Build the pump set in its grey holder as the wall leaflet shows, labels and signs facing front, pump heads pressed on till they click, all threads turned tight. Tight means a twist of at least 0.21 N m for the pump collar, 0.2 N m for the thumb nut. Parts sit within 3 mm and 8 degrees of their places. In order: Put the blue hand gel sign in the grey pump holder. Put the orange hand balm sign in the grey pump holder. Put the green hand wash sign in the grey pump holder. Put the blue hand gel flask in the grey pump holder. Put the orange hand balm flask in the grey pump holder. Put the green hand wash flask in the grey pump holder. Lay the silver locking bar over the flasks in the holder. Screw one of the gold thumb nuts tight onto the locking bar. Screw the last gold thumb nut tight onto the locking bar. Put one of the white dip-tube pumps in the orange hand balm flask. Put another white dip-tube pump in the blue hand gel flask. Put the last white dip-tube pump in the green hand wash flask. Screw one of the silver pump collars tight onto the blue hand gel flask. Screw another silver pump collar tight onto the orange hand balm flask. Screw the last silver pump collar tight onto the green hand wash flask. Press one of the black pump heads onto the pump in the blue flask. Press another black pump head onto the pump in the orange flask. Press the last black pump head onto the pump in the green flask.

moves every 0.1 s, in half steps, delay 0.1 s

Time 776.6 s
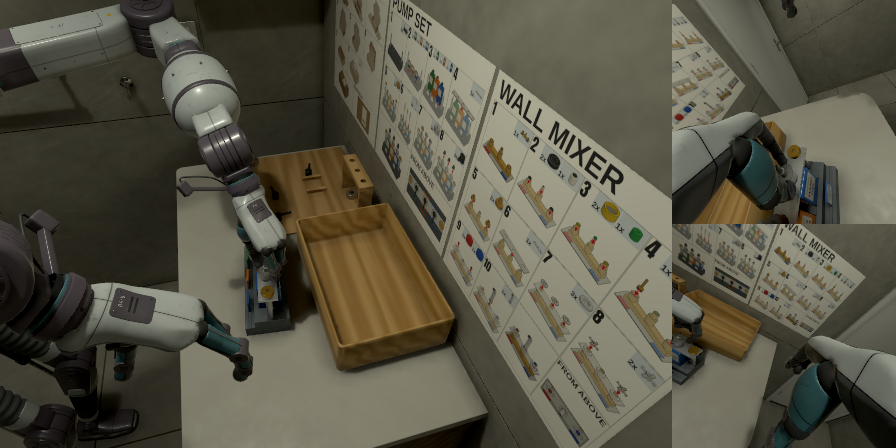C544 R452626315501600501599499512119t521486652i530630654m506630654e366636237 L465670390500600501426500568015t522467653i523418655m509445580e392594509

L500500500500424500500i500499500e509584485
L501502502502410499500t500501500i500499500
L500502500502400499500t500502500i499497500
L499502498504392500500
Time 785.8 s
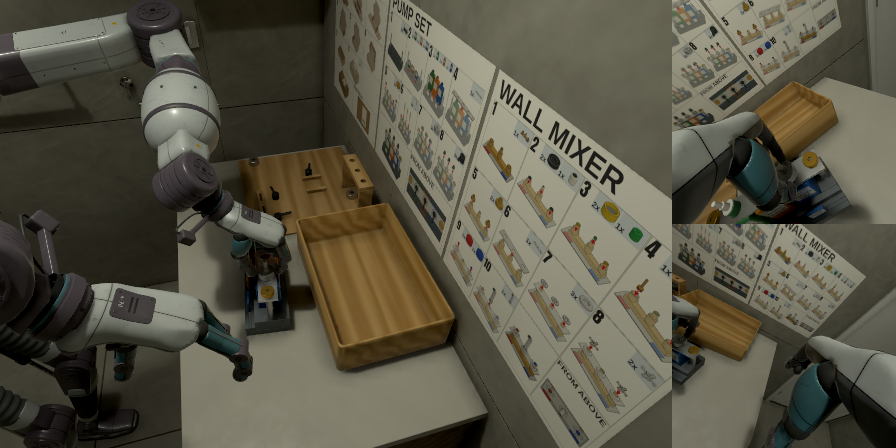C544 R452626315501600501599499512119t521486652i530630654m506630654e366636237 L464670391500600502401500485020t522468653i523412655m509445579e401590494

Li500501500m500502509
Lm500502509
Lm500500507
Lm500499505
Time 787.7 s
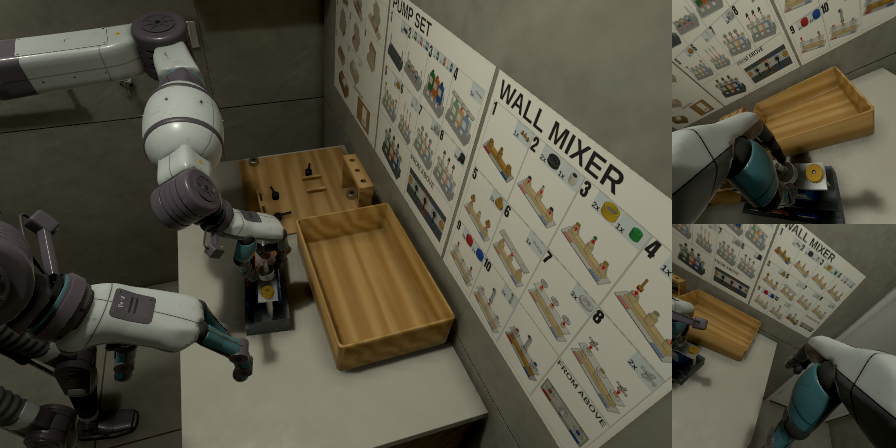C544 R452626315501600501599499512119t521486652i530630654m506630654e366636237 L465671391500600499417500444021t522471653i523413655m509446593e406593484

hold
Lt499496500i500504500
Lt500497500i501504500
hold
Lt501489497i501511497m500500497
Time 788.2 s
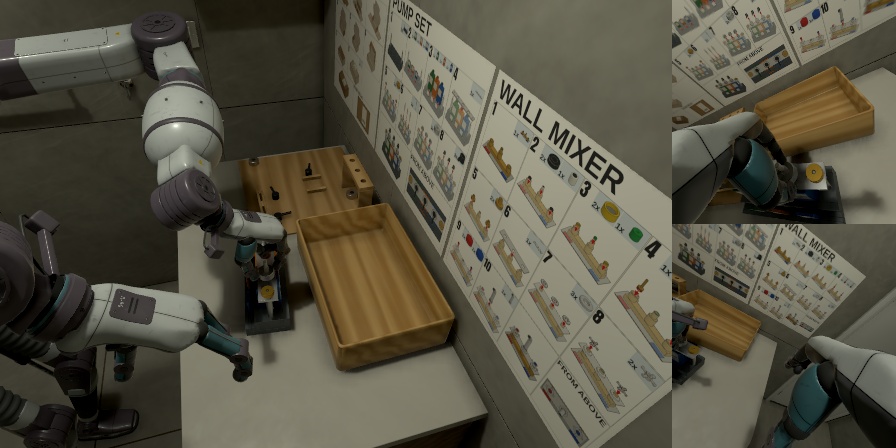C544 R452626315501600501599499512119t521486652i530630654m506630654e366636237 L465671391500600500417500444015t521467653i523417655m509446593e406593484

Lt502481494i503519494m500501496
Lt502478493i503521493
Lt502478494i503521494m500500496
Lm500500496
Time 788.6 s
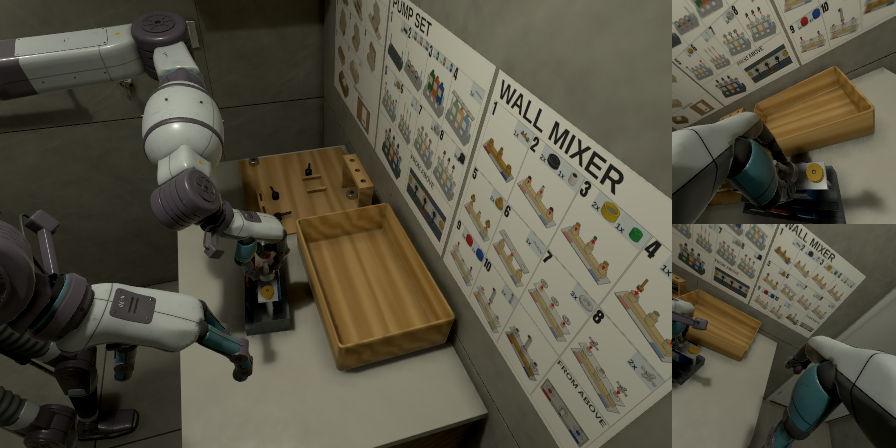C544 R452626315501600501599499512119t521486652i530630654m506630654e366636237 L465671391500600500417500444012t521465652i523419654m509447589e406593484

Lm500500496
Lt503479494m500500496
L499500498500502500500
L500500500500512500500m500500496
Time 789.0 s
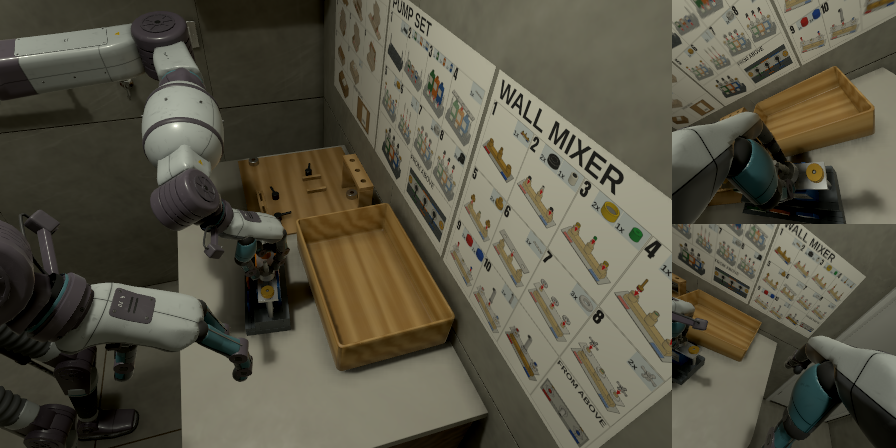C544 R452626315501600501599499512119t521486652i530630654m506630654e366636237 L465671391500600500417500444012t521465653i523419654m509446583e406593484

L500500500500522500500
L500500500500528500500t503479494m500499497e488492524
L500500500497530499500t503477493i504523492
L501498497497530499500i504524492m500498498
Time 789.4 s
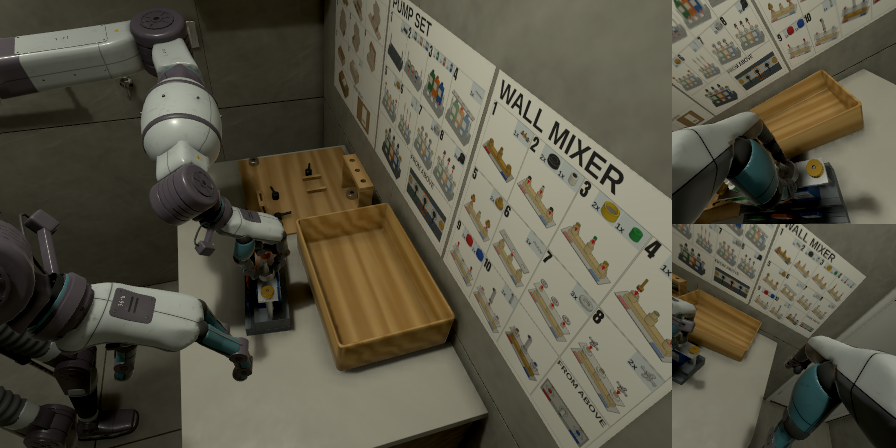C544 R452626315501600501599499512119t521486652i530630654m506630654e366636237 L465671391500600501410500457012t523465653i523419655m509446580e404592487

L501500497498528501500t500477493
L501498497498522501500
L500500496498516501500e494494513
L500500496499512498500
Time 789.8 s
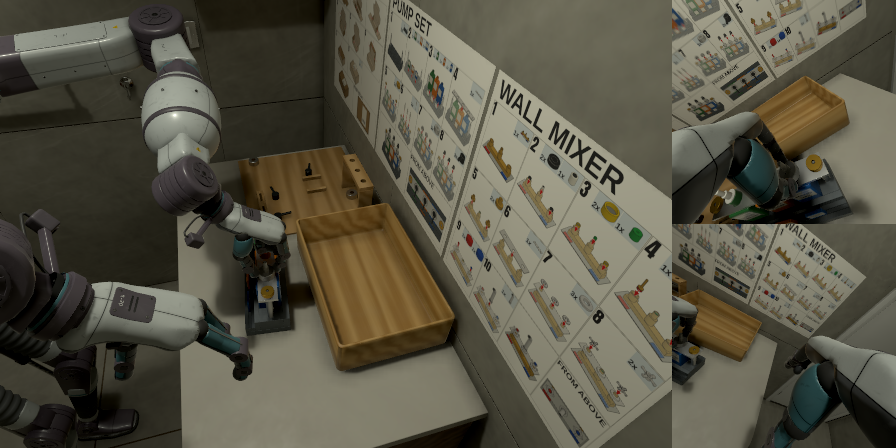C544 R452626315501600501599499512119t521486652i530630654m506630654e366636237 L465671392500600500403500474013t525464653i523419654m509444579e402591493

L500498496499512498500
L499500498500498500500
hold
Lt497477493
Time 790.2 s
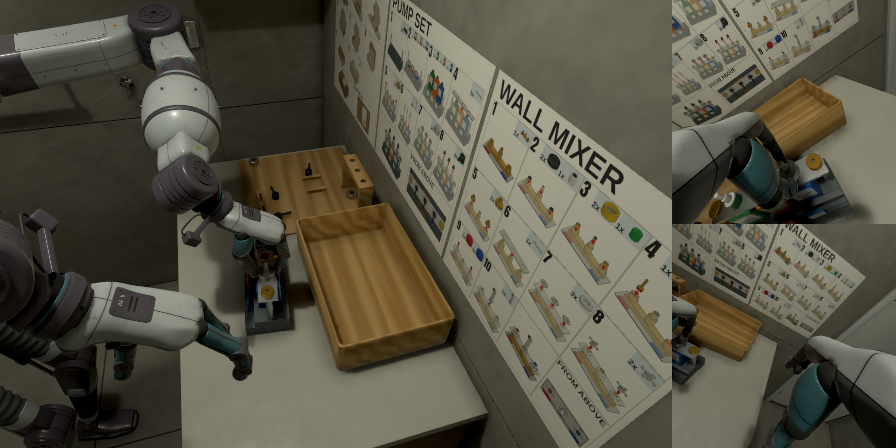C544 R452626315501600501599499512119t521486652i530630654m506630654e366636237 L465671392500600500403500474012t525464653i523419654m509444579e402591493

hold
L501500497
L500500500500500500500
hold
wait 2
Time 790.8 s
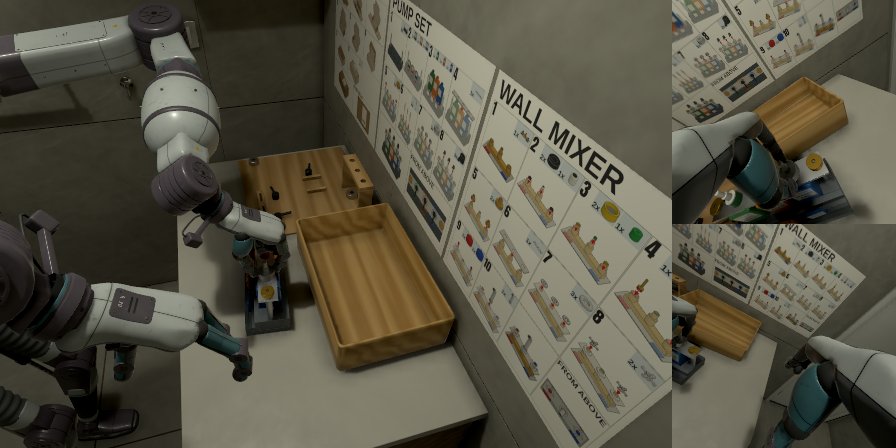C544 R452626315501600501599499512119t521486652i530630654m506630654e366636237 L465671392500600501404500473012t524464653i523419654m509444579e402591493

L500500500500500500500
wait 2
Lt496477493
Lt497482495i503520494
Lt499493498i501508498
Lt501500500i500499500
Lt501501500
hold
Lt500501500i500500499
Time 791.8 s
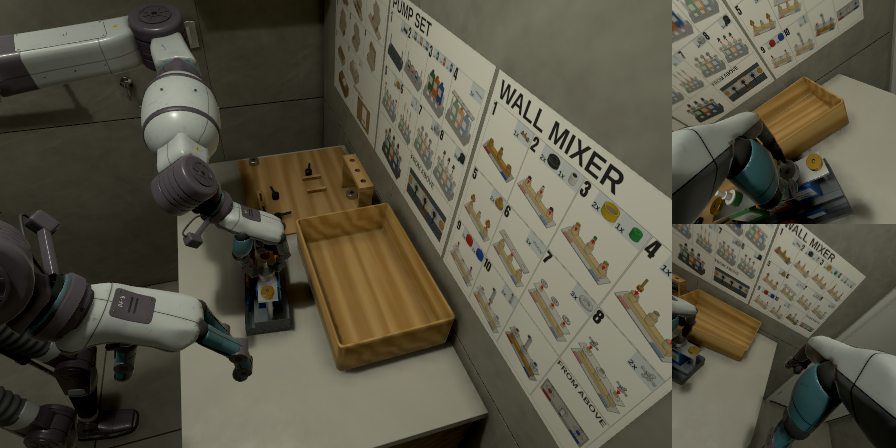C544 R452626315501600501599499512119t521486652i530630654m506630654e366636237 L465671392500600501404500473015t525466653i523417655m509444579e402591493

Lt500502500i500498500
Lt498506500i499495500m500501503
Lt497506500i499494500m500501508
Lt497504500i499497500m500502509
Li500499500m500501509
